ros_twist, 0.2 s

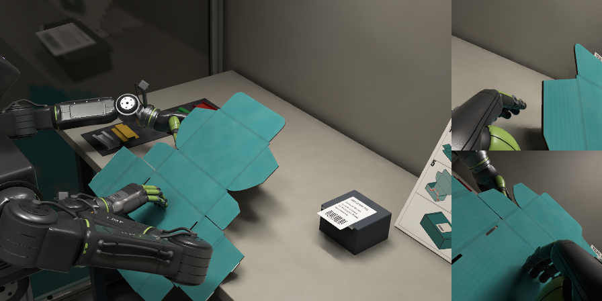R 392 8 17, 61 1 -79, 78 14 60, 52, tips 14 14 124, 21 81 126, 4 81 125, -12 81 122, -28 83 109. L 618 133 82, 1 -94 -34, -100 -1 -1, 96, tips 15 12 123, 21 -106 124, 4 -106 125, -13 -107 122, -28 -104 102. Base. Camera -212 -1171 960, 50 71 -50, 82 -57 1

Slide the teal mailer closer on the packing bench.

right_twist: {linear: {x: 0.005, y: 0.000, z: -0.005}, angular: {x: -0.01, y: 0.22, z: 0.01}}
right_gripper: {position: 0.053}
right_thumb: {thumb_x: 0.000, thumb_y: 0.000, thumb_z: 0.000}
right_index: {index_x: 0.000, index_y: 0.000, index_z: 0.000}
right_middle: {middle_x: 0.000, middle_y: 0.000, middle_z: 0.000}
right_ring: {ring_x: 0.000, ring_y: 0.000, ring_z: 0.000}
right_little: {little_x: 0.000, little_y: 0.000, little_z: 0.000}
left_twist: {linear: {x: -0.004, y: -0.133, z: -0.008}, angular: {x: 0.00, y: 0.00, z: 0.00}}
left_gripper: {position: 0.096}
left_thumb: {thumb_x: 0.000, thumb_y: 0.000, thumb_z: 0.000}
left_index: {index_x: 0.000, index_y: 0.000, index_z: 0.000}
left_middle: {middle_x: 0.000, middle_y: 0.000, middle_z: 0.000}
left_ring: {ring_x: 0.000, ring_y: 0.000, ring_z: 0.000}
left_little: {little_x: 0.000, little_y: 0.000, little_z: 0.000}
cmd_vel: {linear: {x: 0.000, y: 0.000}, angular: {z: 0.00}}
